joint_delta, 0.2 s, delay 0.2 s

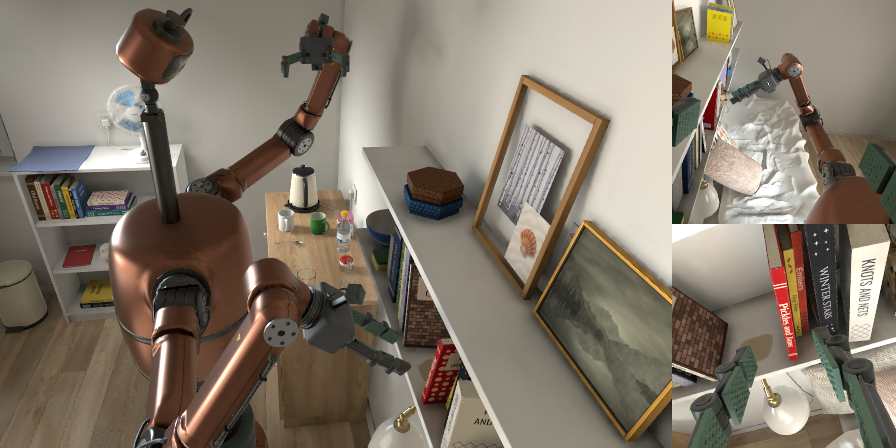R joints 4 87 54 100 -90 95 11, 439 -535 175, 78 3 -62, -1 -100 -6, 56. L joints 95 55 -10 69 -42 90 -23, 374 137 481, -15 -98 -17, -99 16 -5, 138. Torso joints 569. Camera 231 -1099 802, 14 83 -53, 99 -15 3

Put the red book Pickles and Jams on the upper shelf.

R528505355461502394517480 L497500501503500499500500 T502
